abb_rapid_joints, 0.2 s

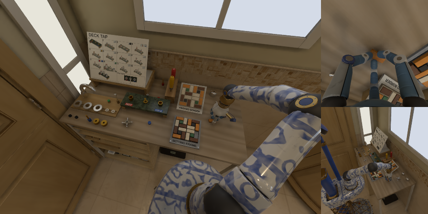R joints 39 55 47 100 -51 50 -72, 537 -50 24, -1 0 -100, -23 97 0, 14, tips 0 -13 146, 15 8 147, -13 6 147. Torso joints 585. Base. Camera 12 170 752, 58 15 -80, 25 -97 0
MoveAbsJ [39.1,55.0,46.8,99.6,-51.5,49.9,-71.6], vmax, fine, tool0;
g_MoveTo 13.8;
Set_thumb [0.0,-13.3,145.5];
Set_index [14.8,7.6,146.8];
Set_middle [-13.3,6.4,146.9];
Set_torso [585.3];
Set_base [0.0,0.0,0.0];

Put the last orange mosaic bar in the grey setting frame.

MoveAbsJ [39.2,54.9,46.8,99.6,-51.4,50.1,-71.7], vmax, fine, tool0;
g_MoveTo 0.0;
Set_thumb [0.0,-9.3,144.0];
Set_index [5.0,3.3,142.6];
Set_middle [-4.8,2.6,142.6];
